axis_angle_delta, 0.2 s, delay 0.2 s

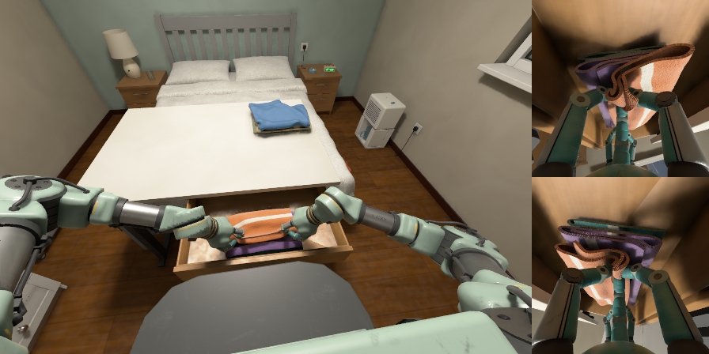R 414 -140 783, 19 38 -91, -89 46 0, 7, tips 0 -16 144, 8 4 143, -9 3 143. L 416 51 783, 19 -38 -91, 89 46 0, 9, tips 0 14 144, 10 -6 144, -11 -3 143. Base. Head -8 48. Camera 104 -12 1433, 66 -9 -75, -14 -99 0

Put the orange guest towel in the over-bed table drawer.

right position: -1.0 -0.3 -0.2; gripper: 1.7; thumb: 0.0 2.2 -1.3; index: -2.7 -1.5 -2.3; middle: 2.8 -1.4 -2.3
left position: -1.1 -0.3 -0.2; rotation: 0.18 0.98 0.08 0.4; gripper: 1.6; thumb: 0.0 -2.1 -1.3; index: -2.8 1.7 -2.4; middle: 2.8 1.2 -2.1
base: 0.0 0.0 0.0
head: -0.1 0.0
